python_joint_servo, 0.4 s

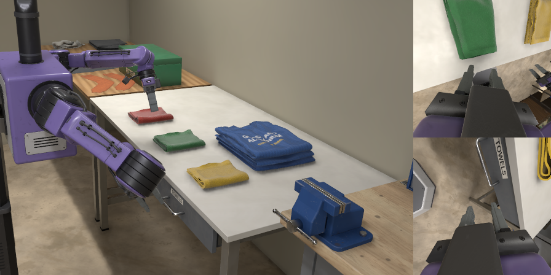R joints 59 65 76 142 -137 -90 39, 354 -182 790, 50 -1 -87, 85 -19 49, 40. L joints 72 63 111 97 -52 -95 42, 537 258 951, 8 -39 -92, -32 -88 35, 38. Torso joints 737. Base. Camera -145 -1397 1546, 46 81 -37, 88 -47 5
right.servo_j([1.036, 1.134, 1.320, 2.473, -2.384, -1.568, 0.684])
right.gripper.move(0.040)
left.servo_j([1.259, 1.096, 1.930, 1.690, -0.906, -1.657, 0.736])
left.gripper.move(0.038)
torso.move(0.737)
base.move(0.000, 0.000, 0.000)

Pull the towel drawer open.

right.servo_j([0.886, 0.910, 1.230, 2.359, -2.762, -1.776, 0.853])
left.servo_j([1.260, 1.097, 1.931, 1.690, -0.905, -1.657, 0.737])
